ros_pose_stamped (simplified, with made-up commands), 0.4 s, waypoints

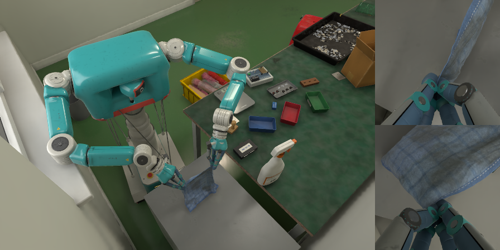R 599 57 831, 52 49 -70, 68 26 68, 0, tips 0 -2 123, 6 0 128, 0 4 127, -7 0 128. L 571 217 827, 51 -45 -73, -34 -89 31, 0, tips 0 4 124, 8 0 128, 0 -6 128, -5 0 127. Camera 1002 -49 1756, -58 22 -79, 41 91 -5
right_pose: {position: {x: 0.5987, y: 0.0573, z: 0.8312}, orientation: {x: 0.482, y: 0.786, z: 0.374, w: 0.100}}
right_gripper: {position: 0.0000}
right_thumb: {thumb_x: 0.0000, thumb_y: -0.0019, thumb_z: 0.1232}
right_index: {index_x: 0.0059, index_y: 0.0000, index_z: 0.1276}
right_middle: {middle_x: 0.0000, middle_y: 0.0043, middle_z: 0.1271}
right_ring: {ring_x: -0.0072, ring_y: 0.0000, ring_z: 0.1278}
left_pose: {position: {x: 0.5712, y: 0.2173, z: 0.8267}, orientation: {x: 0.923, y: -0.119, z: 0.303, w: 0.207}}
left_gripper: {position: 0.0000}
left_thumb: {thumb_x: 0.0000, thumb_y: 0.0037, thumb_z: 0.1242}
left_index: {index_x: 0.0082, index_y: 0.0000, index_z: 0.1284}
left_middle: {middle_x: 0.0000, middle_y: -0.0059, middle_z: 0.1277}
left_ring: {ring_x: -0.0048, ring_y: 0.0000, ring_z: 0.1273}

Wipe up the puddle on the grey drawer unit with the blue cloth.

right_pose: {position: {x: 0.6003, y: 0.0553, z: 0.8310}, orientation: {x: 0.483, y: 0.785, z: 0.374, w: 0.101}}
right_thumb: {thumb_x: 0.0000, thumb_y: 0.0266, thumb_z: 0.0990}
right_index: {index_x: -0.0409, index_y: 0.0000, index_z: 0.0828}
right_middle: {middle_x: 0.0000, middle_y: -0.0428, middle_z: 0.0835}
right_ring: {ring_x: 0.0402, ring_y: 0.0000, ring_z: 0.0824}
left_pose: {position: {x: 0.5718, y: 0.2166, z: 0.8266}, orientation: {x: 0.923, y: -0.119, z: 0.302, w: 0.206}}
left_thumb: {thumb_x: 0.0000, thumb_y: -0.0265, thumb_z: 0.0990}
left_index: {index_x: -0.0436, index_y: 0.0000, index_z: 0.0825}
left_middle: {middle_x: 0.0000, middle_y: 0.0426, middle_z: 0.0831}
left_ring: {ring_x: 0.0426, ring_y: 0.0000, ring_z: 0.0834}
